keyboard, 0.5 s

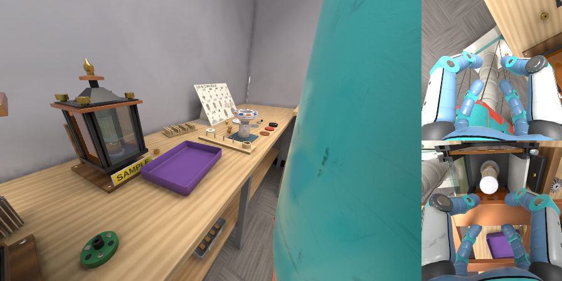R -309 14 34, 0 100 0, -13 0 99, 43, tips 0 -29 122, 30 0 122, 0 28 122, -29 0 122. L -342 -19 -263, 0 100 -2, -92 0 39, 35, tips 0 24 123, 24 0 123, 0 -25 123, -24 0 123. Base. Head -57 24. Camera 1073, 0 41 91, 100 0 0

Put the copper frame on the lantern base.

R> s1 x15 middle -1 0 0 L> d1 s1 B -1 -1 0.8
